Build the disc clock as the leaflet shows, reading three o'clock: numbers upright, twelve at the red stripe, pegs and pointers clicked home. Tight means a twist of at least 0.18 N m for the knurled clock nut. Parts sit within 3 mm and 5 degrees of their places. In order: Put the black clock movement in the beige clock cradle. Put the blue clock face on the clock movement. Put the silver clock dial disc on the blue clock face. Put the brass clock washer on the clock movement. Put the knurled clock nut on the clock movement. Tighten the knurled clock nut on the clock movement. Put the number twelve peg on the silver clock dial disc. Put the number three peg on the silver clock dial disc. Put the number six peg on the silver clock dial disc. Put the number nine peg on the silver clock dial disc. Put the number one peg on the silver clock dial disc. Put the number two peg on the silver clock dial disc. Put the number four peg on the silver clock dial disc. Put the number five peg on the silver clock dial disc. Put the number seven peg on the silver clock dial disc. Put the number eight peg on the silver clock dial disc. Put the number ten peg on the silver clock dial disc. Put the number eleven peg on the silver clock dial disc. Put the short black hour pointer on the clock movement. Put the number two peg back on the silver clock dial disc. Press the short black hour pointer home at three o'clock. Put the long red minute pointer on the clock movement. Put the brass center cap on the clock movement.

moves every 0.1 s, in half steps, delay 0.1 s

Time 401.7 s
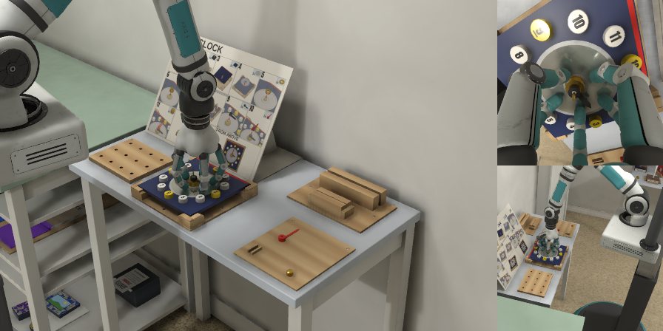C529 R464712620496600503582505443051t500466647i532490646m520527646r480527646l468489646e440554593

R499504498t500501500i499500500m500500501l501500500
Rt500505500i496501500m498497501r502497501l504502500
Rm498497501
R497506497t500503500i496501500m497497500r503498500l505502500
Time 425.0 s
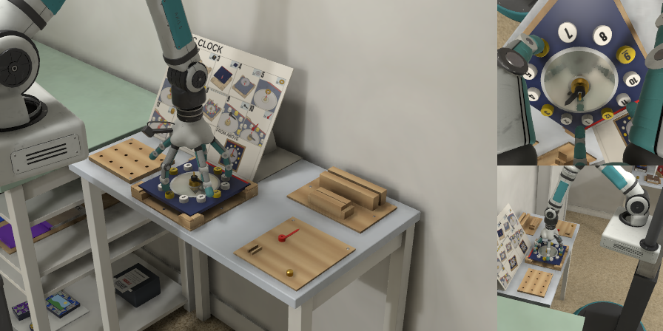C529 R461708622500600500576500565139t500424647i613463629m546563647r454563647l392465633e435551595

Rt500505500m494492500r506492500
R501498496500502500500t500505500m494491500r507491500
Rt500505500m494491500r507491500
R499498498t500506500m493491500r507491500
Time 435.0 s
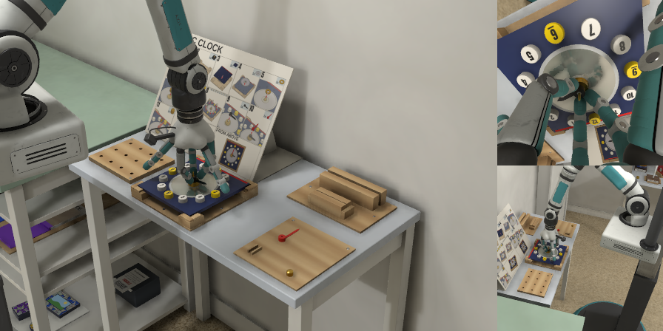C529 R462709622500600501550499587013t500483647i611464631m508509649r492511646l390464632e436552595

Rt500513493i500500499m491489491r506492495l499500499
Rt500524485i498501502m486482482r512484488l501501501
R499506492t500532476i495501504m482476473r515479481l504502504
R499504492t500530478i494502505m482475476r513481484l506502505
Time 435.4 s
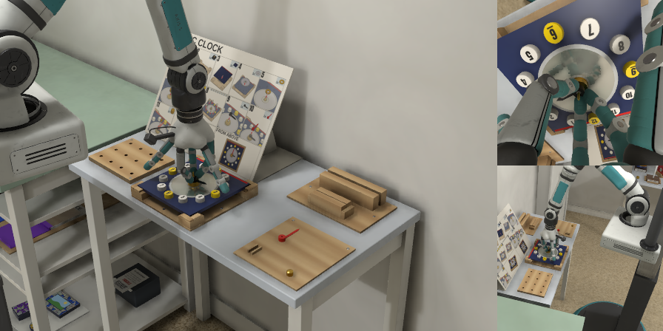C529 R462709622500600501550499587008t500485646i608465634m507509648r495508644l392465634e436552595

Rt500528479i494502505m481474476r511482485l506502504
Ri494502505m480474475r510482486l505501504
Rl504501503
Rl506502504
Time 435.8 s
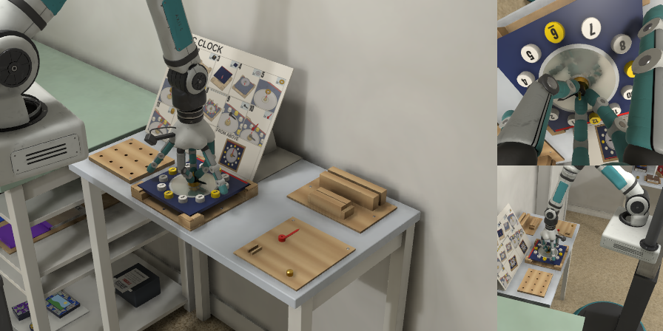C529 R462709622500600501550499587008t500485646i601467639m508509648r496508643l398467639e436552595

Rl503501502
hold
R498506494l501500500
R496510495
R498512494l502501501
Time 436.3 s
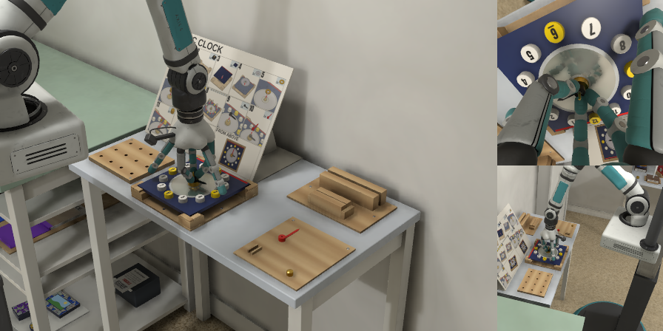C529 R462709622501600501550499587008t500485646i600468640m508509648r496508643l403469642e436552595

R498514494m481475476l504501502
R497516492t500528479m481475477r512482485l504501502
R497518492
Rl504501502
hold
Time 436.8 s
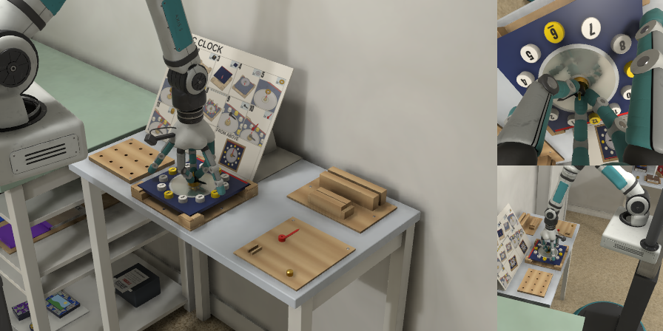C529 R462709622500600501550499587008t500485646i600468640m508509648r496508643l408470644e436552595

hold
R498512494t500515491m489487490r506490493l501500500
R498508494t500501500m500499500r500499500l498500499
R495504493t500499500m500501500r500501500
R495500493498500501500m501501500r500501500
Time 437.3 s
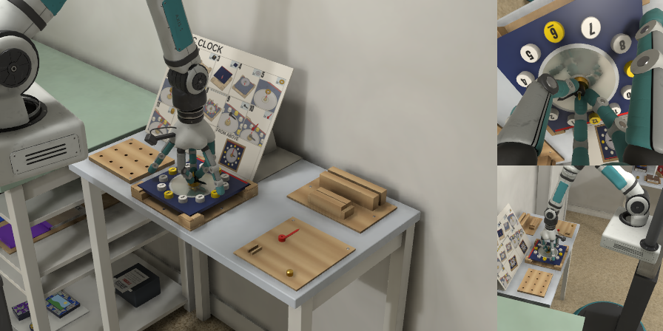C529 R462709622500600501550499587010t500483647i600468640m508509648r495509644l408470644e436552595

R498498494t500500499m501501500r500500499
R498496494t500499499m501501500r500500499
Rt500496499m503503499r498502499
Rm503503499r497502499
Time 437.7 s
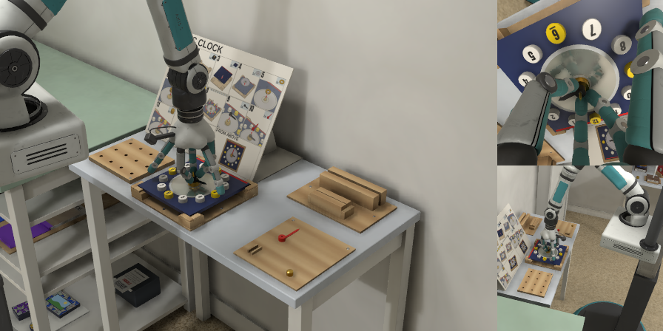C529 R462709622500600500550500587015t500482646i600468640m510512648r494511644l408470644e436551595

Rt500499500m503503499r497502499
R499498498m501501500r499501500
Rt500502501i505498496m500501500r499501502l491497495
Rt500500501i507498495m501503500r498502503l487495492
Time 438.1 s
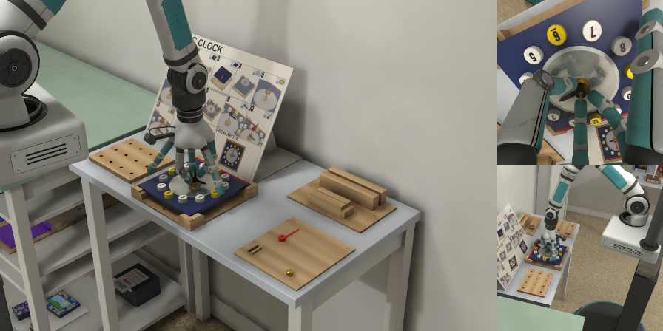C529 R461709622500600500550500587019t500481646i601467639m512514648r492513644l406470643e436551595

Ri512496490m497498499r497503503l481494486
Rt500503500m495495499r499500501
Rt500505500m496495499r502497501
Rm497496499l497499497
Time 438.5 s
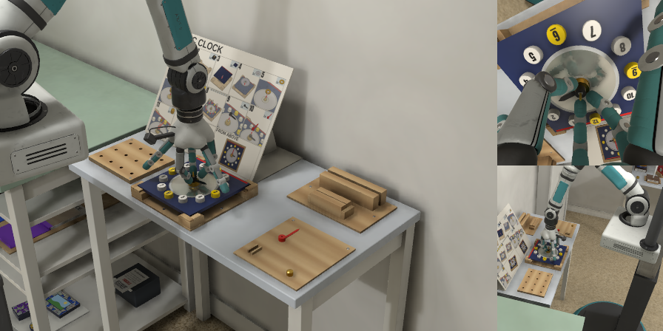C529 R461709622500600500550500587017t500483646i612464630m509512647r490514646l388464630e436551595

Rt500505500m500499499r503496500
Rt500501499m499498499r500499499
Rt500503498i499500501m497496498r501497498l502500501
Rt500506496i496501504m495493496r503495497l506502505
Rt500504498i493502506m496495497r502498498l506502505
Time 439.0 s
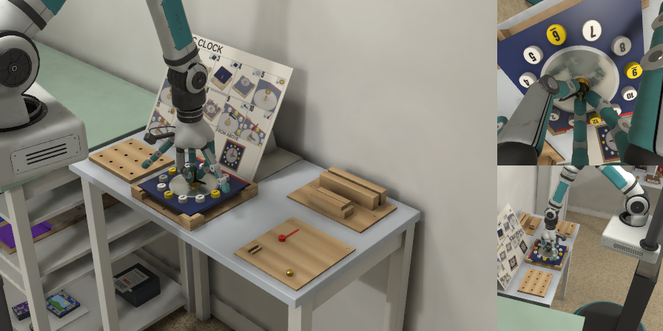C529 R461709622500600500550500587012t500486646i612464630m508511647r492511646l390464631e436551595

Rt500504498i493502506m496495497l506502505
Rt500505498i494502505r502498499l506502505
Ri494502505m497494497r502498499l506502504
Rl506502504
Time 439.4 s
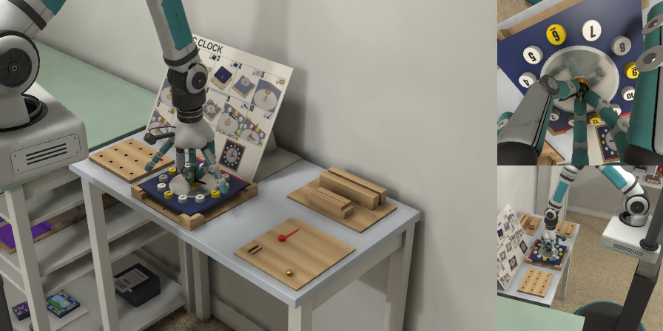C529 R461709622500600500550500587012t500486646i604466637m508511647r492511646l397467637e436551595

Rt500505497l506502504
Rm496494496l507502504
hold
R499502498l506502503
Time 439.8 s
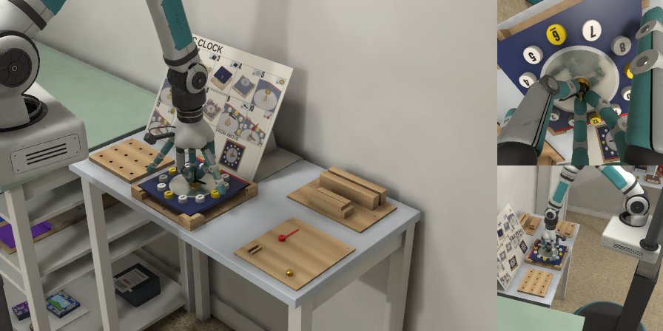C529 R461709622500600500550500587011t500486646i601467639m508511647r492511646l405469642e436551595

R499506498
R499508498
R501510496t500506497i499500500l503501502
R501512496t500507496m496494497r503498498
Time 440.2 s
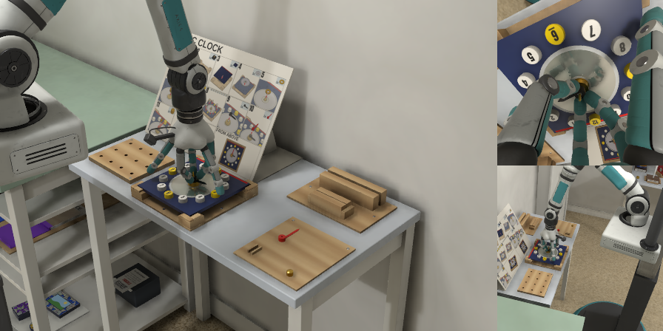C529 R462710622500600500550500587011t500485646i600467640m508510646r492510646l408470644e436552595

R499514496t500508496i499500500r503497498
Ri496502503m495494497r503496497
Ri494502504
Ri495502503l501500500
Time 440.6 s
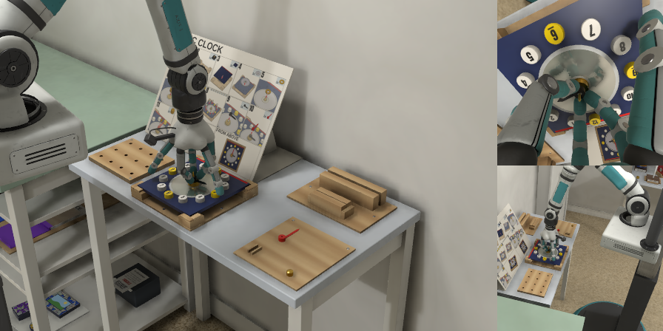C529 R462710622500600501550499587011t500485646i597468642m508510645r493510645l410471645e436552595

Ri499501501
Rt500511494m494492496r505494496l499500499
Rt500519488i502499499m489486490r509488491l496499498
R498514494t500527481i503499498m485480484r513482485l497499499
Rr513483485l499500500
Rt500526481i501499499l502501501
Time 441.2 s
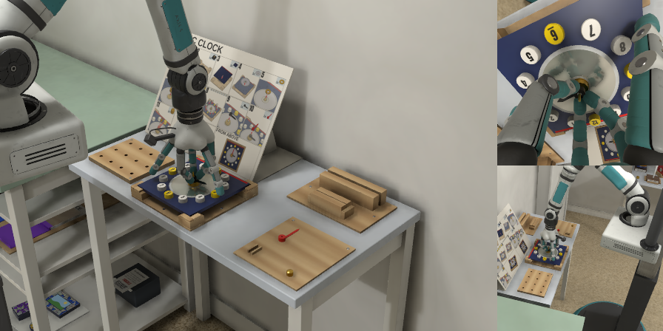C529 R462710622500600501550499587008t500486645i598468641m507509644r494509644l409470644e436552595

hold
Ri499500501
Ri498501501l501500501
hold
Rt500526481i501500500
Ri499501501
Ri496501501l503501501
Ri498501501m491488492
Ri497501501l503501501
Ri495502502l503501500
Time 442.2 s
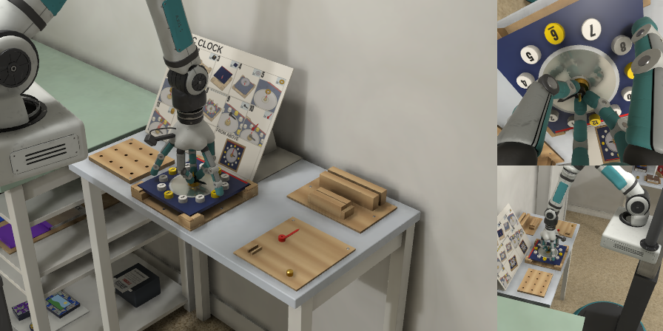C529 R462710622500600501550499587008t500486645i593470644m507510644r494509644l413472646e436552595

R499514496l503501500
Ri495502502l504501500
Ri495501501m494492495l505502501
Ri495501501l506502501
hold
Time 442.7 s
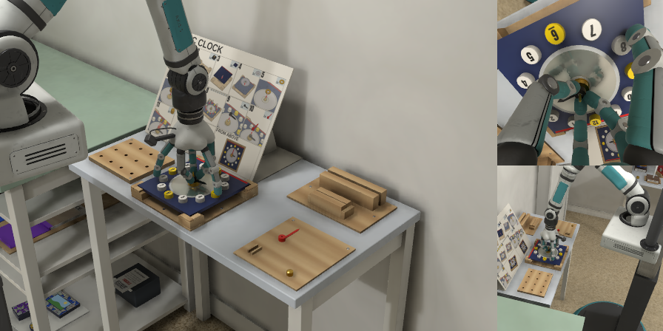C529 R462710622500600501550500587008t500487645i584473646m508510644r495509644l419474647e436552595

hold
Ri493503502l511503502
Ri483506505m496495497l517505504
Ri483506504
Ri483505504
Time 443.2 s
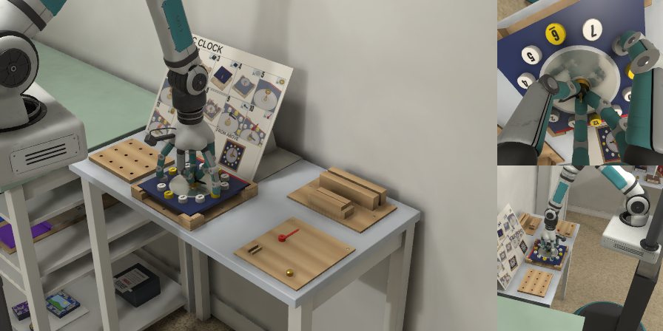C529 R462710622500600500550500587009t500487645i579475648m508511644r495510644l424475648e436552595

Ri483505504r508487491
hold
Rm497496499
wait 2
R497512499506500498500
R497512497509500495500
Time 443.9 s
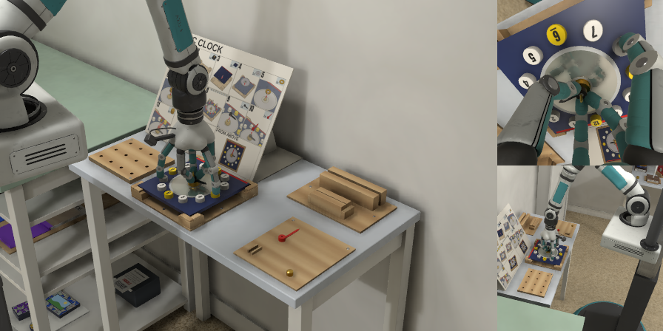C529 R462710621500600500550500587009t500488644i579476648m508512645r495511644l424476648e436552595

R497510497511500494500
R497510499513500493500
R497510499513500493500
R499510498511500494500
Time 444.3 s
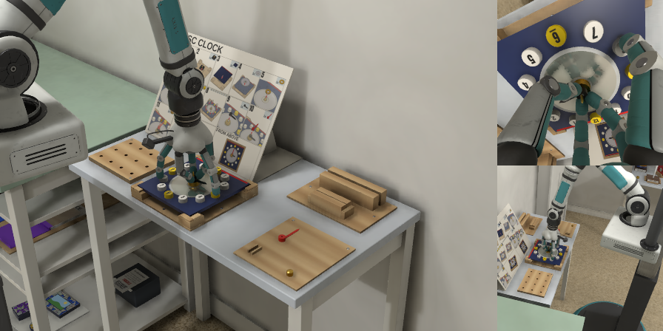C529 R461710621504600508550491586010t500490643i579476648m508513646r494512646l424477648e436550593

R500510500507500495500
Ri486503503m497493497l510501502
Rm496493497
Rm497494497
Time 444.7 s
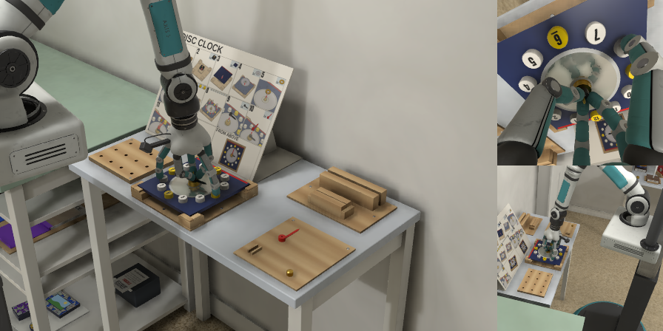C529 R461709620506599511550487586009t500496639i580478648m509516648r495515647l424479648e436550593

R502510506t500512491i494499502m498495498r507486492l505499501
R502508506500500500500t500504497i496500501m499498499r502495497l502500501
R500506506t500499500i500499500m500499500r499500500l500500501
R501504508496500501500i499500500m501500500l500500501
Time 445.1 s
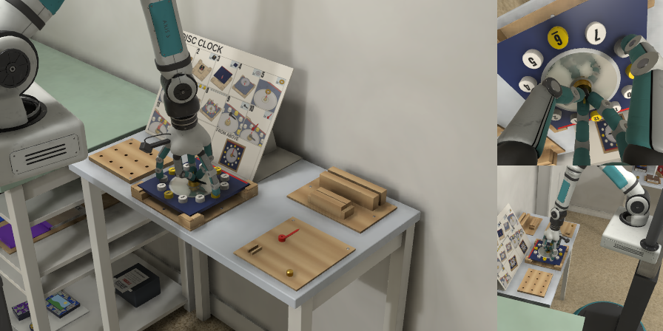C529 R461709620506599511550488586011t500496639i580478648m510517648r494516647l424479648e436550593

R503502508493500505500t500499500m501501500r499500500l501500500
R502502506493500505500t500499500r500501499l501500500
R502502506493500505500t500493503i505497498m502502500r497503500l489495497
R501500504493500505500t500484505i521491491m504504499r494505500l479491493
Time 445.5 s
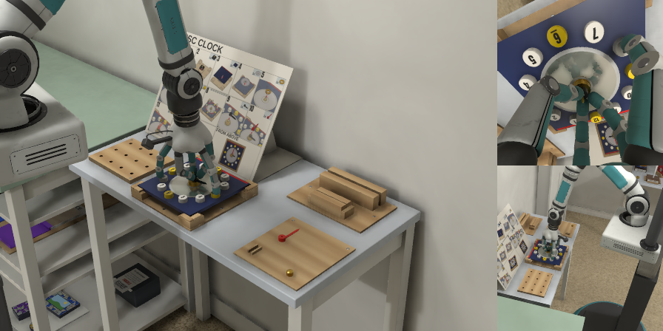C529 R461709621503600506550494586014t500493640i579478648m510517648r494516646l423478648e436551594

R501500502491502505500t500476507i523490489m506506499r491506500l475489489
R499500498t500475506i518492490r493505500l480492489
R499496498498500501500t500490502i515494489l487495491
R499492498t500501500i511495491m501501500l489496491
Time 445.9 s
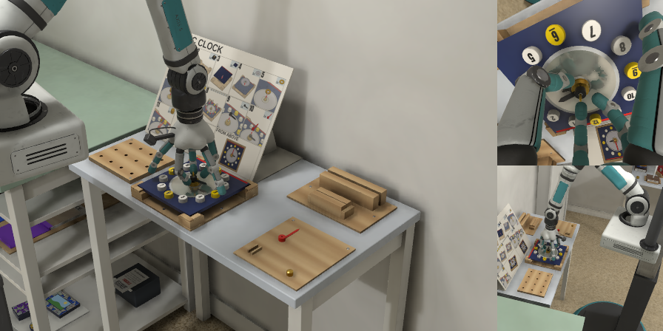C529 R461709622500600500551500586041t500468647i602468637m516523647r485522646l397467637e436551595

R499492498i508497493
Rt500504500r499500500
Rl497499498
hold
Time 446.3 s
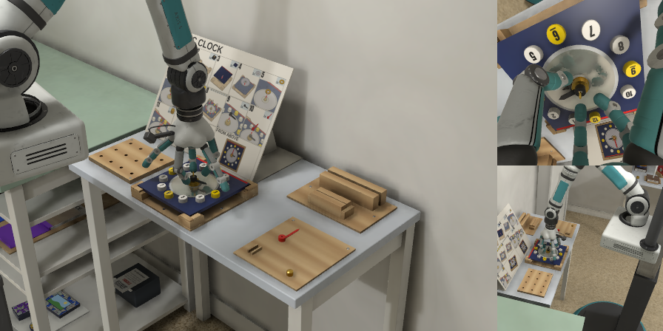C529 R461708622500600500550500586040t500472647i612464629m516523647r484523647l387464629e435551594

hold
Rt500499500
Rt500491503m505507503r495507503
Rt500471506m517523505r483523506
Rt500454503m529539502r473536503
Rt500449497m531541497r471539498
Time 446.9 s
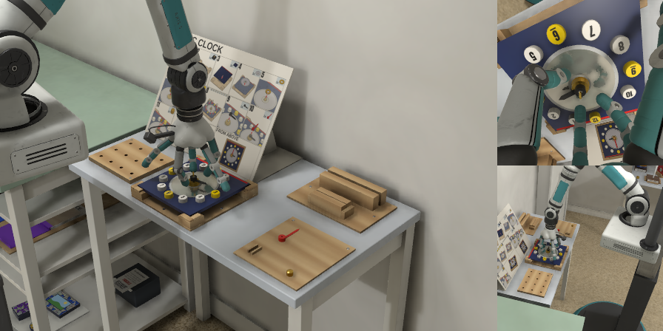C529 R461708622500600500550500586075t500453652i612464629m526537651r474536652l387464629e435551594

Rt500466494m522529494r478530494
R501498497t500483495m511515495
hold
hold
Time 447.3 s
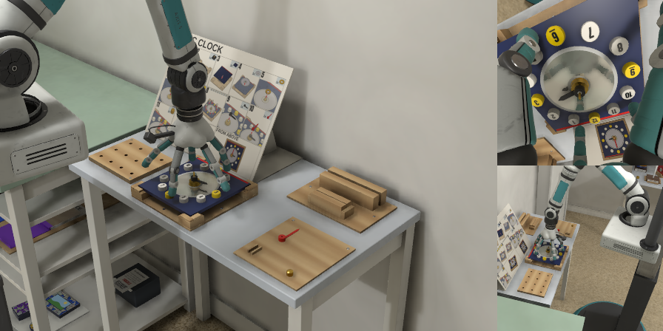C529 R462708622500600500550500586158t500411647i612464629m552571647r448571647l387464629e435551594

hold
R501498496500502500500t500506500i501500500m499499500r501499500
R501498496500504500500t500511500m497496500r503496500
R502498495500506500500t500512500m495493500r505493500
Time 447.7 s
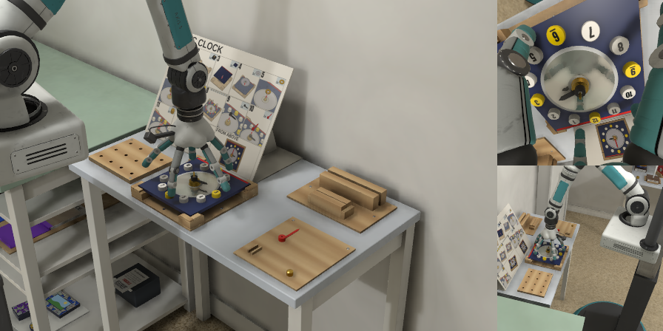C529 R462708621500600500551500586158t500413647i613463628m552572647r448571647l387464629e435551594

R502498495500506500500t500510500m494492500r506492500
R503500497500506500500t500507500m494492500r506492500
R503500497500506500500t500505500m494492500r506492500
R502498495500506500500t500504500m494491500r506491500
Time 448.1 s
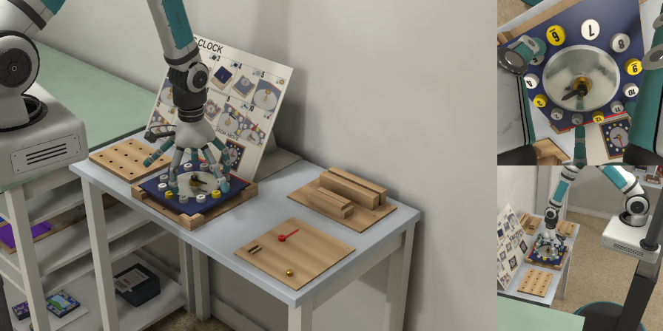C529 R462708621500600500555500583134t500426647i613464629m545562647r455561647l387464629e436551594

R502498495500506500500t500504500m493491500r507491500
R502498495500506500500t500506500m493491500r507491500
R502500495500506500500t500507500m493491500r507491500
R502500495500506500500t500507500m494491500r506491500
